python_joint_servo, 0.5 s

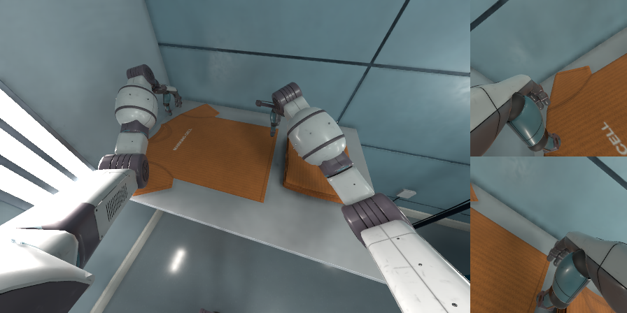R joints 78 11 -46 80 19 -83 42, 888 29 106, -1 0 -100, 100 1 -1, 73, tips 21 12 153, 30 106 155, 6 104 154. L joints 72 28 12 59 26 -77 -23, 894 606 103, -1 0 -100, -100 -1 1, 70, tips 21 -14 153, 30 -105 155, 6 -105 154. Torso joints 449. Base. Head 17 49. Camera 206 24 623, 63 20 -75, 30 -96 0
right.servo_j([1.366, 0.190, -0.808, 1.398, 0.331, -1.456, 0.727])
right.gripper.move(0.073)
right.move_thumb(0.021, 0.012, 0.153)
right.move_index(0.030, 0.106, 0.155)
right.move_middle(0.006, 0.104, 0.154)
left.servo_j([1.259, 0.490, 0.202, 1.036, 0.449, -1.339, -0.407])
left.gripper.move(0.070)
left.move_thumb(0.021, -0.014, 0.153)
left.move_index(0.030, -0.105, 0.155)
left.move_middle(0.006, -0.105, 0.154)
torso.move(0.449)
base.move(0.000, 0.000, 0.000)
head.move(0.300, 0.848)

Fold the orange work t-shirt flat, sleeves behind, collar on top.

right.servo_j([1.360, 0.146, -0.834, 1.267, 0.298, -1.338, 0.733])
right.gripper.move(0.069)
right.move_thumb(0.022, 0.013, 0.153)
right.move_index(0.030, 0.103, 0.155)
right.move_middle(0.006, 0.103, 0.154)
left.servo_j([1.283, 0.491, 0.200, 0.888, 0.458, -1.218, -0.473])
left.gripper.move(0.067)
left.move_thumb(0.021, -0.013, 0.153)
left.move_index(0.030, -0.102, 0.155)
left.move_middle(0.006, -0.102, 0.154)
head.move(0.298, 0.849)
